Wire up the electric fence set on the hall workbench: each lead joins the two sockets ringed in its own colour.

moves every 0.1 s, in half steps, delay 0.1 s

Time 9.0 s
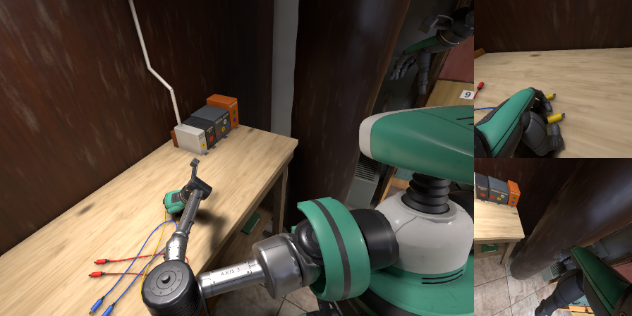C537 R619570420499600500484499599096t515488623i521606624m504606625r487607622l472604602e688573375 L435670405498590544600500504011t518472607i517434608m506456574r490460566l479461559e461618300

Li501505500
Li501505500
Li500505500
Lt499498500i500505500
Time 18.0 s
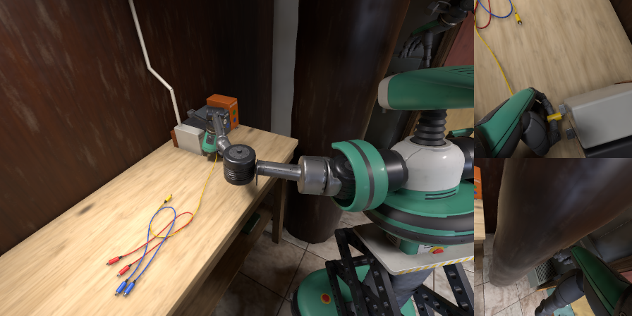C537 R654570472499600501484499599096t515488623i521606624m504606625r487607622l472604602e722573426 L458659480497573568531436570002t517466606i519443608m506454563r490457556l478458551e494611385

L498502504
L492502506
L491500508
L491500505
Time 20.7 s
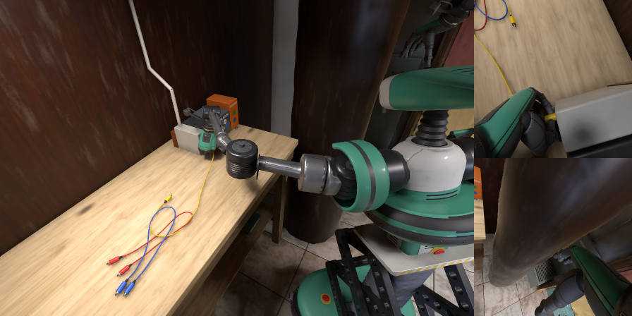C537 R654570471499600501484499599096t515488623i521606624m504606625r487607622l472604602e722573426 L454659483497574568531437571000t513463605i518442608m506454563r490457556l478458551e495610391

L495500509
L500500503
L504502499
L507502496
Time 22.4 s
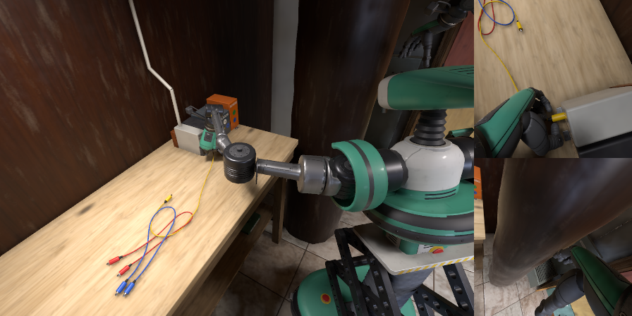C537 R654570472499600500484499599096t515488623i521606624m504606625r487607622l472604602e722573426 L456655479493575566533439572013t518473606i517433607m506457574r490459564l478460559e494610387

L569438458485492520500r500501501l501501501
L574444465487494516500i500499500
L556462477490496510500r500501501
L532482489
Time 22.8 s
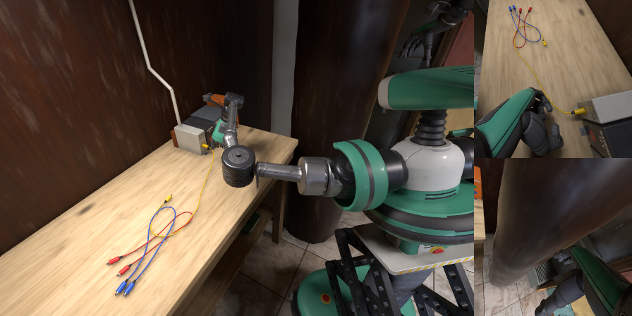C537 R654570472499600500484499599096t515488623i521606624m504606625r487607622l472604602e722573426 L470643471479579558537451579014t517474607i517432608m506457574r490460566l479461560e493609381

L521490493
L519490495500500500500
Re502500499 L520488496498500501500e499522506
L515492496e500528510
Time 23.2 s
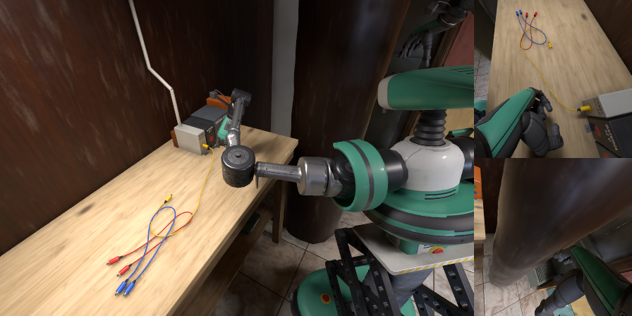C537 R654570472499600501484499599096t515488623i521606624m504606625r487607622l472604602e722573426 L475640469478579557537453580014t517474607i517432607m506457574r490460566l479461560e493610382

hold
hold
L500498500
hold
hold
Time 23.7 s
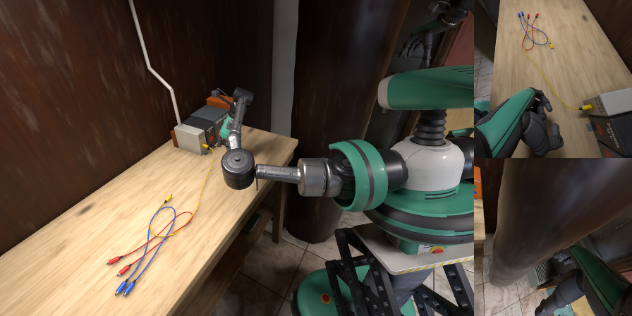C537 R654570472499600501484499599096t515488623i521606624m504606625r487607622l472604602e722573426 L476640468478579557537453580014t517474607i517432607m506457574r490460566l479461560e493612382

hold
L496500501503500500500
L488500505505502503500
L478500508508504506500
L467500514510506510500
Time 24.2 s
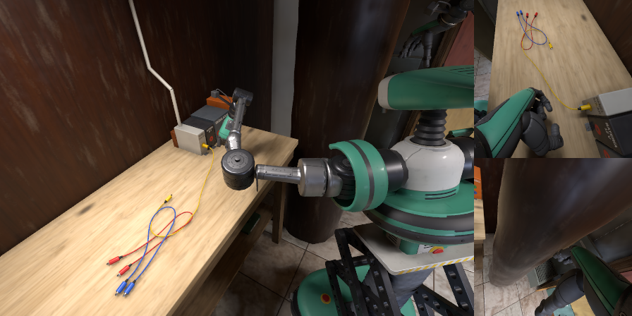C537 R654570472499600500484499599096t515488623i521606624m504606625r487607622l472604602e722573426 L475640469477578558538452579014t517474607i517432607m506457574r490460566l479461560e493612381

L456498516515510511500
L444496517517512517500
L433490519519516523500
L424484518520520528500
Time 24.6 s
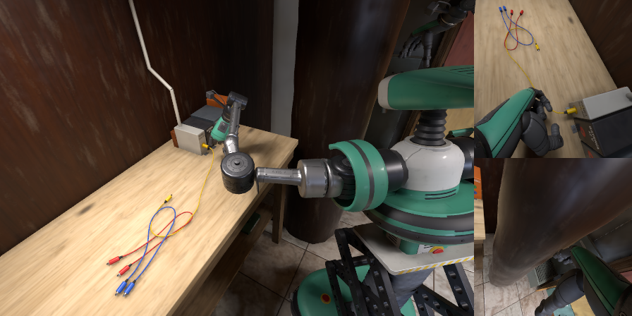C537 R654570472499600500484499599096t515488623i521606624m504606625r487607622l472604602e722573426 L464639474474568569550448570014t517474607i517432607m506457574r490460566l479461560e492613377

L419478515518522534500
L415470510517526543500
L416462505514530548500
L419456496510532554500
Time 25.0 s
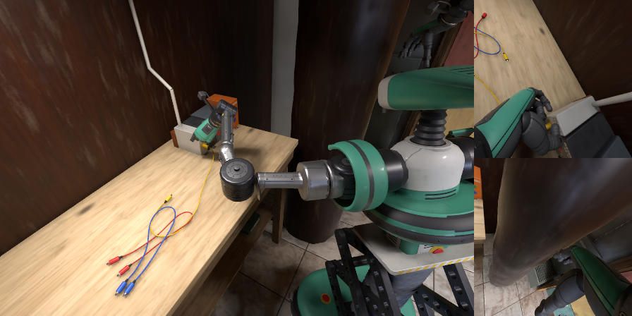C537 R654570472499600500484499599096t515488623i521606624m504606625r487607622l472604602e722573426 L448634477472553580571455555014t517474607i517432607m506457574r490460566l479461560e492614371

L427452490504536559500
L436450485497538565500
L448450478490540570500
L461454472485542570500
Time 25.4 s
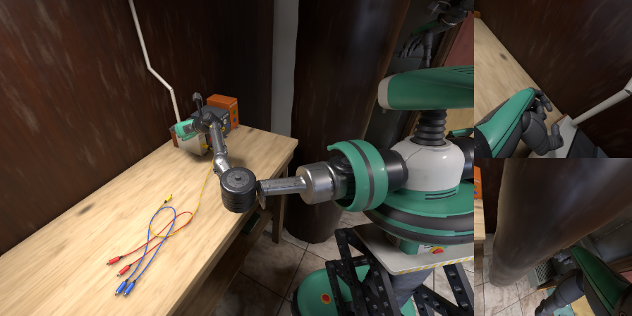C537 R654570472499600500484499599096t515488623i521606624m504606625r487607622l472604602e722573426 L431623476475539589596497528014t517474607i517432607m506457574r490460566l479461560e493614359

L468458464482538569500
L465456454484534565500e511484457
L465460446481532559500e511480463
L472466440478532555500e514482463
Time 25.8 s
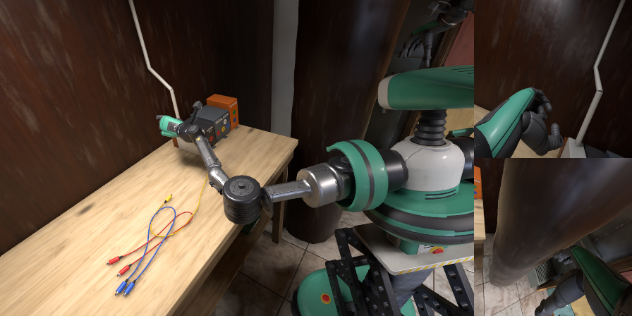C537 R654570472499600501484499599096t515488623i521606624m504606625r487607622l472604602e722573426 L423613467481540589589546498014t517474607i517432607m506457574r490460566l479461560e496610349

L481478436472532551500
L487490433467530545500
L492500431465528539500e514480473
L498510429464526535500e512486474
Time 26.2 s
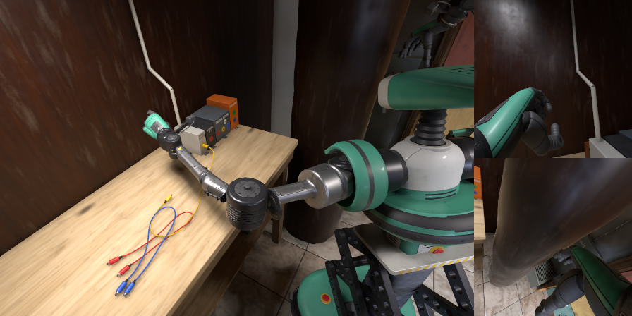C537 R654570472499600500484499599096t515488623i521606624m504606625r487607622l472604602e722573426 L419610453483554583562571466014t517474607i517432607m506457574r490460566l479461560e499606343

L500516428462524529500e512484477
L498518429462522523500e512480483
L501520432464518516500e510480487
L502518436467516514500e510482490
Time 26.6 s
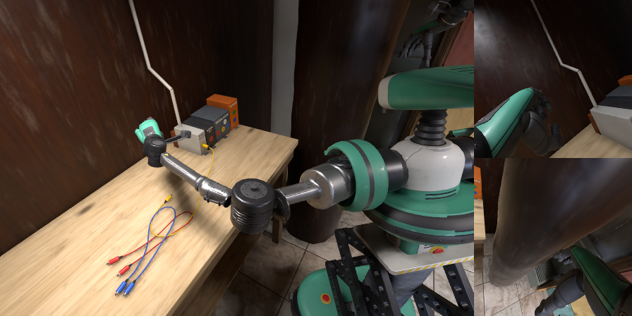C537 R654570472499600501484499599096t515488623i521606624m504606625r487607622l472604602e722573426 L419615437483572567539568438014t517474607i517432607m506457574r490460566l479461560e502602338

L501514445472514510500e509484492
L500510453477510506500e506486495
L499506462483506504500e505492493
L501504476488504502500
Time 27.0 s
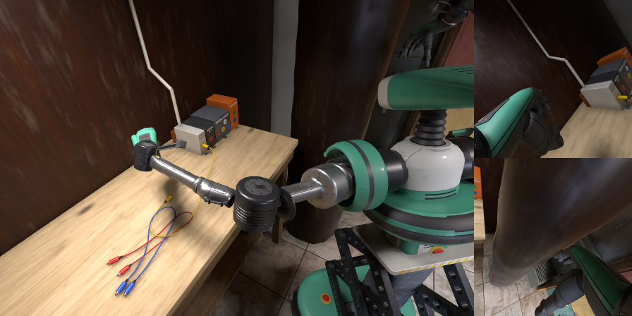C537 R654570472499600501484499599096t515488623i521606624m504606625r487607622l472604602e722573426 L419618425483583553529556422014t517474607i517432607m506457574r490460566l479461560e503599337

L501502489
hold
L500500500
hold
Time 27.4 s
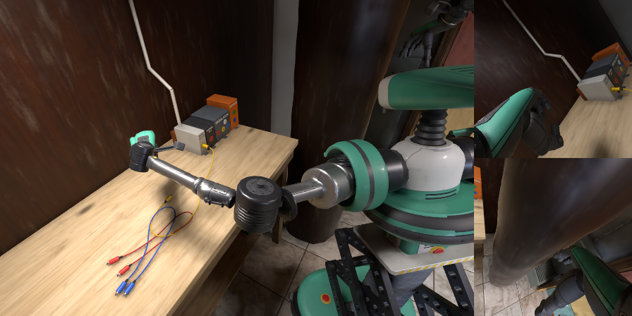C537 R654570472499600500484499599096t515488623i521606624m504606625r487607622l472604602e722573426 L419619422483585551527553420014t517474607i517432607m506457574r490460566l479461560e503599336

hold
L504520489496496495500
L508538478492490491500
L506546472489480480500
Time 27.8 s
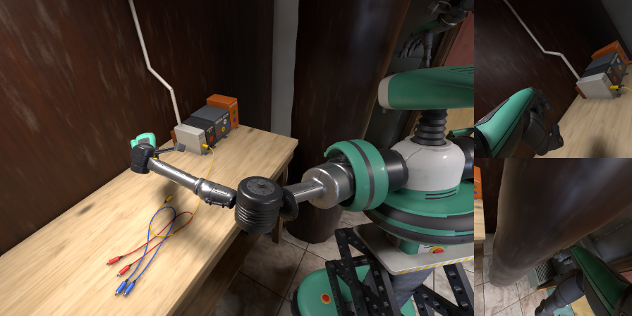C537 R654570472499600500484499599096t515488623i521606624m504606625r487607622l472604602e722573426 L420623420485587548532550420014t517474607i517432607m506457574r490460566l479461560e505598335

L503550472484472471500
L501550473484466464500
L500546474487464462500
L498546478491462461500
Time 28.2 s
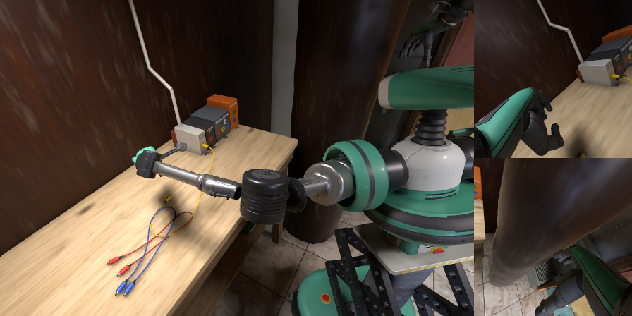C537 R654570472499600501484499599096t515488623i521606624m504606625r487607622l472604602e722573426 L421633414496593537557533425014t517474607i517432607m506457574r490460566l479461560e507591335

L497550477495462463500
L495556478498462463500
L495564478501464463500e491488530
L496580480503470472500e487500529
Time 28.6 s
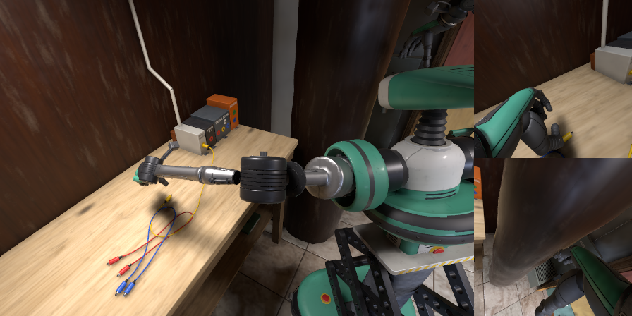C537 R654570472499600501484499599096t515488623i521606624m504606625r487607622l472604602e722573426 L421647409515592536585507447014t517474607i517432607m506457574r490460566l479461560e506584342

L495588481503480482500e484516518
L497574487501490492500e485526507
L498552491e490522500
L500528497
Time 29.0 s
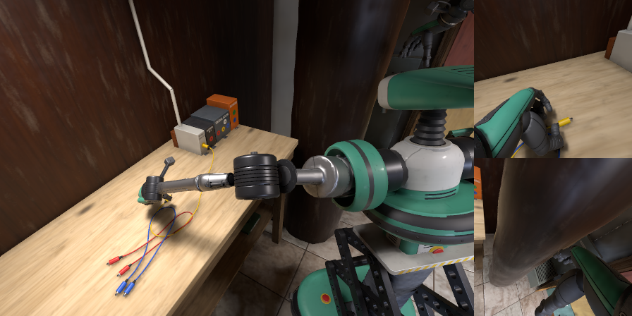C537 R654570472499600500484499599096t515488623i521606624m504606625r487607622l472604602e722573426 L420662406519590539590500456014t517474607i517432607m506457574r490460566l479461560e504587344

hold
hold
hold
L505502512
